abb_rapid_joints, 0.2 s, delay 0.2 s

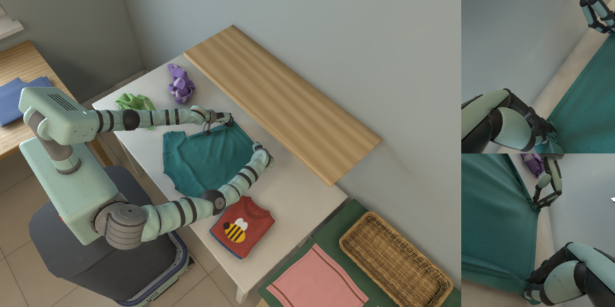R joints 61 22 -30 33 96 -51 -62, 691 -162 21, 31 0 -95, 45 88 15, 0, tips 12 30 106, 18 41 105, 3 42 107. L joints 55 11 -34 48 24 -35 35, 693 51 21, 31 -10 -94, -90 29 -33, 0, tips 9 -35 104, 18 -39 104, 3 -42 106. Torso joints 253. Base. Camera 101 -643 1276, 34 39 -86, 76 -65 0
T_ROB_R: MoveAbsJ [61.2,22.4,-30.4,32.6,95.8,-51.4,-62.4], vmax, fine, tool0;
T_ROB_R: g_MoveTo 0.0;
T_ROB_R: Set_thumb [12.2,30.2,105.6];
T_ROB_R: Set_index [18.5,40.5,105.0];
T_ROB_R: Set_middle [3.5,41.7,106.7];
T_ROB_L: MoveAbsJ [55.1,11.4,-34.2,48.3,23.7,-35.3,35.1], vmax, fine, tool0;
T_ROB_L: g_MoveTo 0.0;
T_ROB_L: Set_thumb [9.3,-35.0,104.0];
T_ROB_L: Set_index [18.1,-38.7,104.3];
T_ROB_L: Set_middle [2.5,-41.8,106.1];
Set_torso [252.8];
Set_base [0.0,0.0,0.0];

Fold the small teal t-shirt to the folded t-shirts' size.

T_ROB_R: MoveAbsJ [61.2,22.4,-30.4,32.6,95.7,-51.4,-62.4], vmax, fine, tool0;
T_ROB_R: Set_thumb [17.7,70.4,81.9];
T_ROB_R: Set_index [13.3,14.9,89.1];
T_ROB_R: Set_middle [4.6,26.3,97.4];
T_ROB_L: MoveAbsJ [55.2,11.4,-34.3,48.1,23.7,-35.2,35.1], vmax, fine, tool0;
T_ROB_L: g_MoveTo 13.7;
T_ROB_L: Set_thumb [12.3,-20.2,104.0];
T_ROB_L: Set_index [18.0,-56.9,105.4];
T_ROB_L: Set_middle [3.0,-58.3,105.0];
Set_base [0.1,0.0,0.0];
